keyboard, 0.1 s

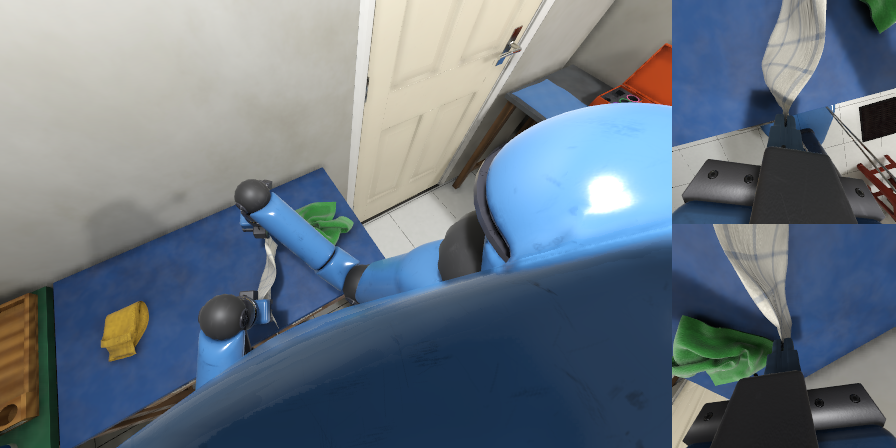R -210 686 336, -13 99 9, -99 -12 -8, 2. L -191 686 114, 1 98 21, 100 -3 8, 2. Base. Camera 1613, 0 88 47, 100 0 0

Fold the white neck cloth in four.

R> a5 w1 q3 x2 L> d8 s1 q3 l1 x2
